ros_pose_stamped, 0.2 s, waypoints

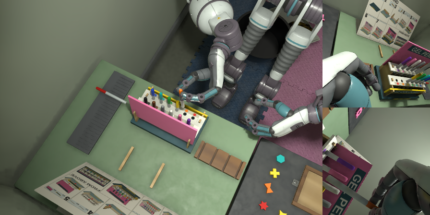R 563 -128 270, 86 -51 1, 51 86 5, 6, tips 22 44 153, 31 70 155, 6 71 155. L 441 86 163, -13 -88 -47, -95 -3 31, 40, tips 21 -28 153, 30 -88 155, 6 -88 154. Camera 927 47 1147, -30 -22 -93, -57 82 -1
right_pose: {position: {x: 0.5628, y: -0.1284, z: 0.2697}, orientation: {x: 0.202, y: 0.672, z: -0.172, w: 0.691}}
right_gripper: {position: 0.0060}
right_thumb: {thumb_x: 0.0216, thumb_y: 0.0439, thumb_z: 0.1532}
right_index: {index_x: 0.0306, index_y: 0.0696, index_z: 0.1549}
right_middle: {middle_x: 0.0061, middle_y: 0.0709, middle_z: 0.1546}
left_pose: {position: {x: 0.4410, y: 0.0863, z: 0.1632}, orientation: {x: 0.668, y: -0.535, z: 0.262, w: 0.445}}
left_gripper: {position: 0.0400}
left_thumb: {thumb_x: 0.0215, thumb_y: -0.0278, thumb_z: 0.1531}
left_index: {index_x: 0.0300, index_y: -0.0882, index_z: 0.1548}
left_middle: {middle_x: 0.0057, middle_y: -0.0882, middle_z: 0.1545}

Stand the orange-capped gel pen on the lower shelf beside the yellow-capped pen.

right_pose: {position: {x: 0.5522, y: -0.1152, z: 0.2391}, orientation: {x: 0.175, y: 0.663, z: -0.179, w: 0.706}}
right_gripper: {position: 0.0000}
right_thumb: {thumb_x: 0.0248, thumb_y: 0.0671, thumb_z: 0.1451}
right_index: {index_x: 0.0294, index_y: 0.0533, index_z: 0.1481}
right_middle: {middle_x: 0.0065, middle_y: 0.0627, middle_z: 0.1510}
left_pose: {position: {x: 0.4415, y: 0.0864, z: 0.1632}, orientation: {x: 0.668, y: -0.535, z: 0.263, w: 0.445}}
left_gripper: {position: 0.0402}
left_thumb: {thumb_x: 0.0211, thumb_y: -0.0271, thumb_z: 0.1531}
left_index: {index_x: 0.0299, index_y: -0.0877, index_z: 0.1548}
left_middle: {middle_x: 0.0057, middle_y: -0.0878, middle_z: 0.1544}
